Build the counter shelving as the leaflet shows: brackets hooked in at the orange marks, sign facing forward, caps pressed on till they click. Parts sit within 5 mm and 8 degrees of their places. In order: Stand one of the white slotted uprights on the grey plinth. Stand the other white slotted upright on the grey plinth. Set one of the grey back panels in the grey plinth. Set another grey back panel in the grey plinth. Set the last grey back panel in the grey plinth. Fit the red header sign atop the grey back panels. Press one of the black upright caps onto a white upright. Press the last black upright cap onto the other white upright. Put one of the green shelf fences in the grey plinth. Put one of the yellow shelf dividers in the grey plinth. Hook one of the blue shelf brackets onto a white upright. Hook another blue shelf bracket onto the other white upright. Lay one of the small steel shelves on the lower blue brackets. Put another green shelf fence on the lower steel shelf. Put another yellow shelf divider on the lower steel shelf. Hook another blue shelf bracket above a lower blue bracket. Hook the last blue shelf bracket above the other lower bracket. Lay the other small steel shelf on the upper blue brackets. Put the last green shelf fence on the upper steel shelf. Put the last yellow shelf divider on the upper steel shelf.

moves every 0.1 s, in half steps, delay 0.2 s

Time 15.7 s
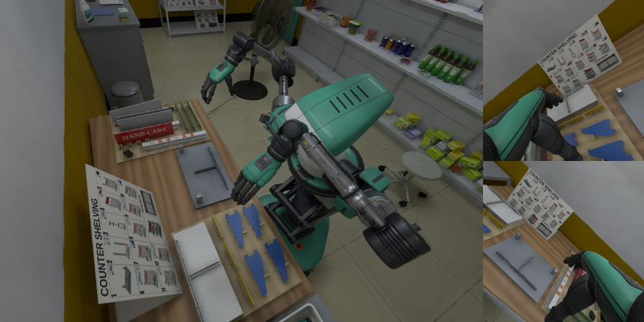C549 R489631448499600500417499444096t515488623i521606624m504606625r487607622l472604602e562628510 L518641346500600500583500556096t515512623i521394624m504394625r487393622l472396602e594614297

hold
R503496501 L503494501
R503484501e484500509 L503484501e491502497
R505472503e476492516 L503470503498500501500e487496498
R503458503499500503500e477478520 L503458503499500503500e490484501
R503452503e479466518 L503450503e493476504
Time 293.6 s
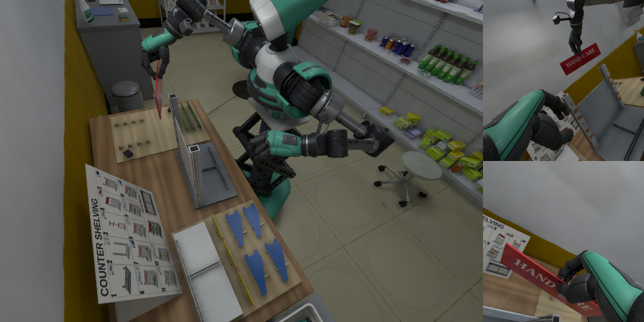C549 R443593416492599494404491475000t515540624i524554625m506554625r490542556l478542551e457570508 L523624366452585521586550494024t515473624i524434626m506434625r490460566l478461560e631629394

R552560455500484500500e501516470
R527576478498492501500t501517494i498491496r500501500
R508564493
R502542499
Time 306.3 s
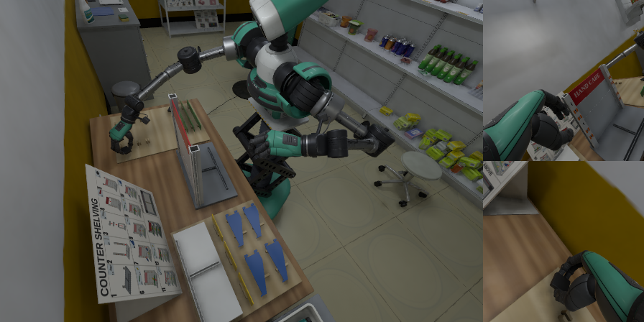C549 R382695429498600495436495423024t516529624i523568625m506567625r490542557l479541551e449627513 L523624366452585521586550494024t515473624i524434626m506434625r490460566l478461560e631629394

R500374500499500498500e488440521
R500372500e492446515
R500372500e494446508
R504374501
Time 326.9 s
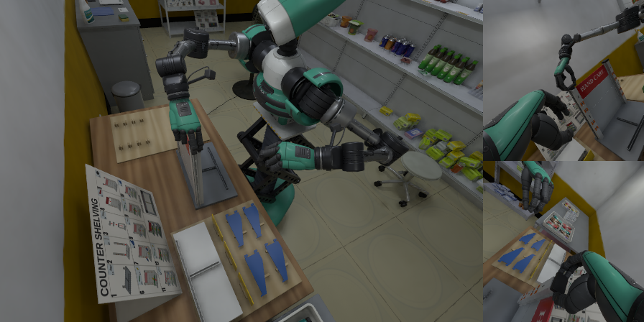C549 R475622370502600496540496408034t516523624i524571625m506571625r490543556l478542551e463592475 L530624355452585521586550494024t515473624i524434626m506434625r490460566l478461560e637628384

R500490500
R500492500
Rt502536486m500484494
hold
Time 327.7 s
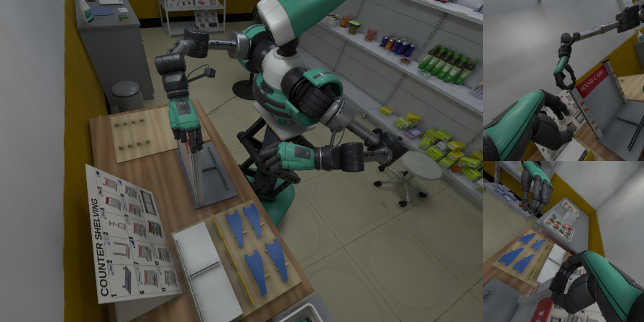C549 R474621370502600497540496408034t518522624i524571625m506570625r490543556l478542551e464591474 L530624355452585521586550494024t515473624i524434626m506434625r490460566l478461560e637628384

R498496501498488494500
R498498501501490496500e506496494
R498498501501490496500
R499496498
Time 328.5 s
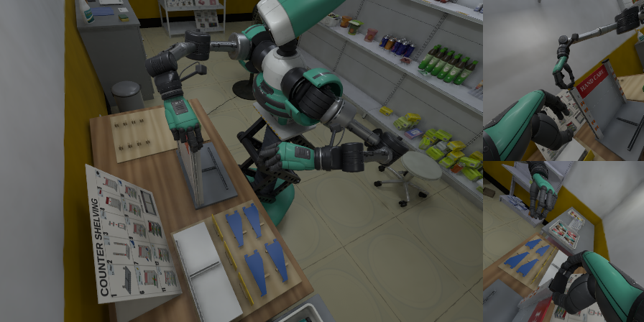C549 R474620370507600496550493414034t516522624i524571625m506571625r490543556l478542551e465592471 L530624355452585521586550494024t515473624i524434626m506434625r490460566l478461560e637628384

R501502504498508507500t501536486
R501500504496508508500
R501500504497508505500
hold
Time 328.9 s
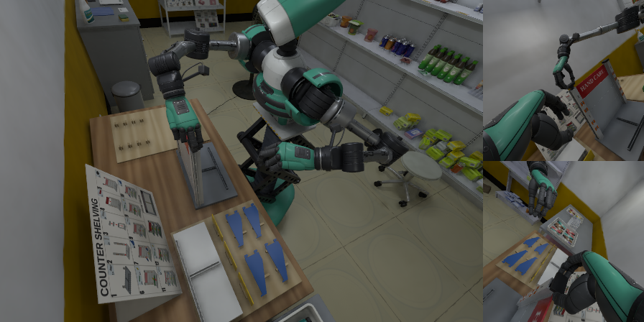C549 R474620370504600495547494412034t515522624i524571625m506571625r490543556l478542551e465592473 L530624355452585521586550494024t515473624i524434626m506434625r490460566l478461560e637628384

hold
hold
Rt504536487m499482493
hold
R500498500499502503500
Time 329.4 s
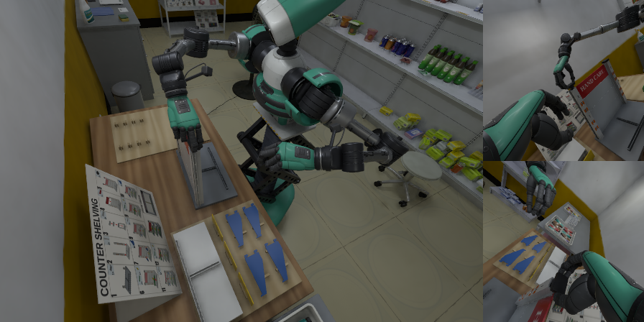C549 R474620370502600495545494411034t514523624i524571625m506571626r490543556l478542551e464591475 L530624355452585521586550494024t515473624i524434626m506434625r490460566l478461560e637628384

R500498500499506503500
R503498501500508500500
R503500501499508498500
R503500501500506500500e499490509
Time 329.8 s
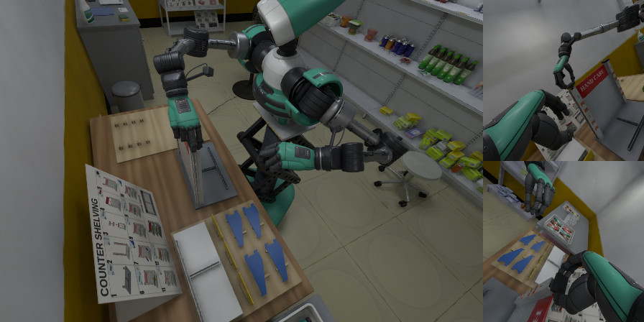C549 R474620370501600494542494410034t514522624i524571625m506571625r490543556l478542551e463591475 L530624355452585521586550494024t515473624i524434626m506434625r490460566l478461560e637628384

hold
hold
Rt505536486
hold
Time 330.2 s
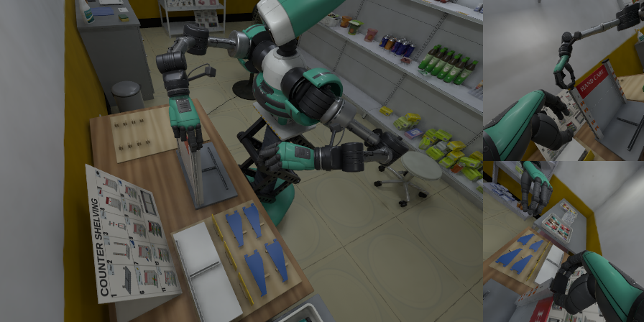C549 R474620370501600494539494408034t514522624i524571625m506571625r490543556l478542551e463589476 L530624355452585521586550494024t515473624i524434626m506434625r490460566l478461560e637628384

R500502500
R500510500
R502516499
R500516500
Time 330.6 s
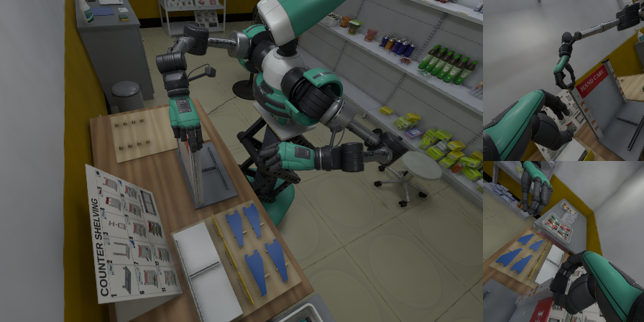C549 R474620370501600494540494408034t514522624i524571625m506571625r490543556l478542551e463589476 L530624355452585521586550494024t515473624i524434626m506434625r490460566l478461560e637628384

R500512500
hold
hold
hold
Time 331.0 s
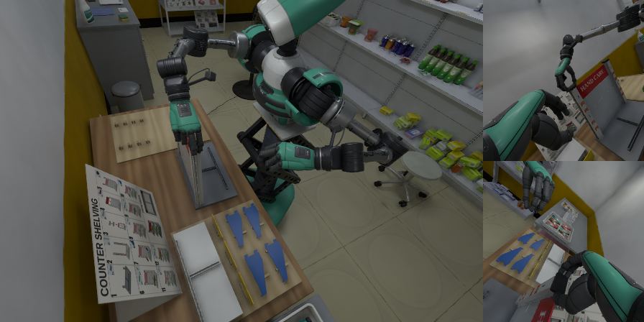C549 R475623370501600494540494408034t514523624i524571625m506571625r490543556l478542551e463591476 L530624355452585521586550494024t515473624i524434626m506434625r490460566l478461560e637628384

R500510500
R500518500
R500524500
R500528500
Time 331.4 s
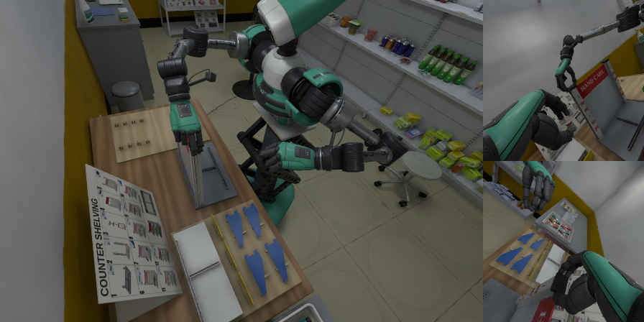C549 R475624370501600494539494408034t514523624i524571625m506571625r490543556l478542551e462591477 L530624355452585521586550494024t515473624i524434626m506434625r490460566l478461560e637628384

hold
R497524499502500499500
R497516499
R498506501
R500498500
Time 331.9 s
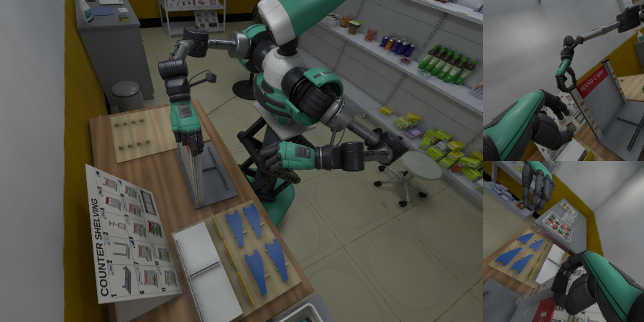C549 R475624370501600493539493408033t514523624i524571625m506571625r490543556l478542551e462592477 L530624356452585521586550494024t515473624i524434626m506434625r490460566l478461560e637628384

R500490500
R500488500
hold
hold
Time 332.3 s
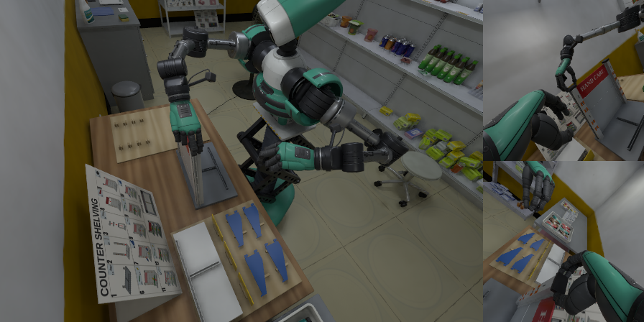C549 R474624370501600494539494408034t514523624i524571625m506571625r490543556l478542551e462591476 L530624355452585521586550494024t515473624i524434626m506434625r490460566l478461560e637628384

hold
hold
R500500500t502524493i498487497m500488496
R500504500t500506499i500497499m500497499
Rt500499500i500501500m500501500
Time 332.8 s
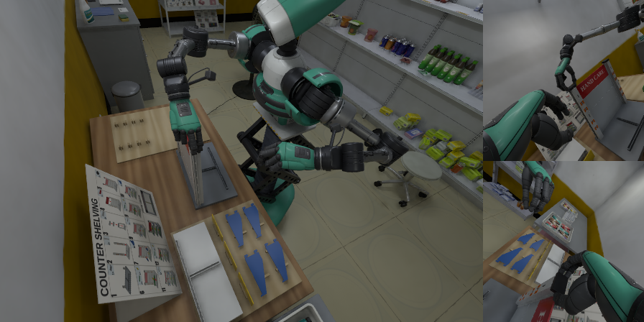C549 R474623370501600494539494408034t514523624i524571625m506571625r490543556l478542551e463591476 L530624355452585521586550494024t515473624i524434626m506434625r490460566l478461560e637628384

Rt500499500i500502500m500501500
Rt500499500i500502500m500502500
Rt500499500i500502500m500502500
Rt501493500i500506500m500507500r500499502l500499501
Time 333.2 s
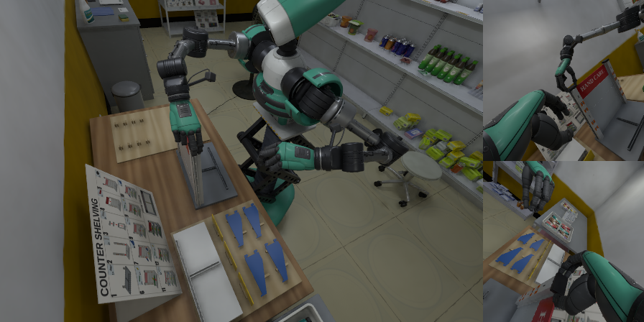C549 R474623370501600494539494408038t514520624i524573626m506573626r490543556l478542551e462592476 L530624355452585521586550494024t515473624i524434626m506434625r490460566l478461560e637628384

Ri500506500r500496504l500498504
Rt501495500i500504500m500504500r500499505l500499503
Rt500499500r500499503l501499506
R500496500t500505500i500497500m500496499r500500507l501499505
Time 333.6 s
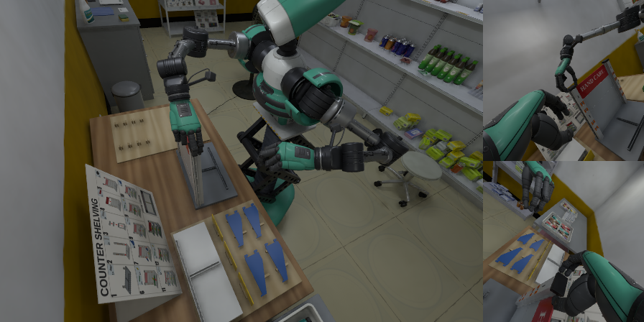C549 R474623370502600494539494408049t515515624i524578626m506579626r490542558l478541553e462591476 L530624355452585521586550494024t515473624i524434626m506434625r490460566l478461560e637628384

R501476502t500510500i500491500m500491499e504482501
R494456506501502502500t500512500i500488500m500488500
R464466525501512504500t500511500i500487500m500488500r500500501
R430492544503522508500t500510500i500494500m500490500
